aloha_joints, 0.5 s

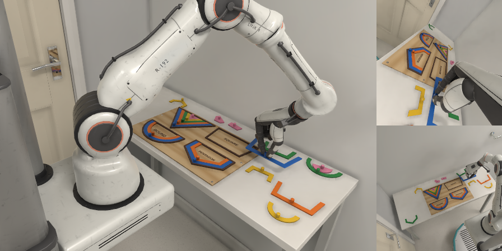R joints 26 40 94 23 73 -152, 603 -116 72, 5 0 -100, 20 98 1, 0, tips 21 51 176, 23 78 178, 9 64 89, -14 60 80, -31 59 73. Torso joints 551. Base. Camera -235 -553 690, 62 60 -51, 71 -70 3
[0.446, 0.691, 1.643, 0.395, 1.272, -2.645, 0.00, 0.021, 0.051, 0.176, 0.023, 0.078, 0.178, 0.009, 0.064, 0.089, -0.014, 0.060, 0.080, -0.031, 0.059, 0.073, 0.551, 0.000, 0.000, 0.000]

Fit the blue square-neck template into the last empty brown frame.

[0.257, 0.579, 1.856, 0.639, 1.056, -2.593, 0.00, 0.022, 0.060, 0.174, 0.024, 0.069, 0.176, 0.009, 0.063, 0.090, -0.015, 0.062, 0.079, -0.030, 0.059, 0.073, 0.551, 0.000, 0.000, 0.000]
